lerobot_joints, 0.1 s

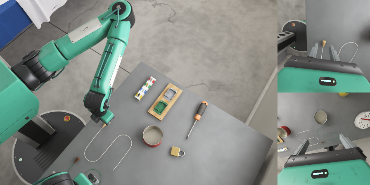R joints 114 8 -90 78 -68 98 -109, 576 54 274, 0 0 -100, 0 -100 0, 110. L joints -48 110 44 141 94 -76 -20, 364 305 57, 0 0 -100, 100 9 0, 39. Torso joints 554. Camera 730 165 1041, -31 32 -89, 73 68 -1
{"right_j1.pos": 113.9, "right_j2.pos": 8.2, "right_j3.pos": -90.1, "right_j4.pos": 77.5, "right_j5.pos": -67.6, "right_j6.pos": 98.1, "right_j7.pos": -109.0, "right_grip.pos": 100, "left_j1.pos": -48.1, "left_j2.pos": 110.0, "left_j3.pos": 44.4, "left_j4.pos": 141.1, "left_j5.pos": 94.2, "left_j6.pos": -76.3, "left_j7.pos": -20.0, "left_grip.pos": 36, "t1.pos": 553.5}

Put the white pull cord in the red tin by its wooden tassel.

{"right_j1.pos": 113.9, "right_j2.pos": 8.2, "right_j3.pos": -90.1, "right_j4.pos": 77.5, "right_j5.pos": -67.6, "right_j6.pos": 98.1, "right_j7.pos": -109.0, "right_grip.pos": 100, "left_j1.pos": -48.1, "left_j2.pos": 109.8, "left_j3.pos": 44.3, "left_j4.pos": 141.0, "left_j5.pos": 94.2, "left_j6.pos": -76.4, "left_j7.pos": -20.2, "left_grip.pos": 36, "t1.pos": 553.6}
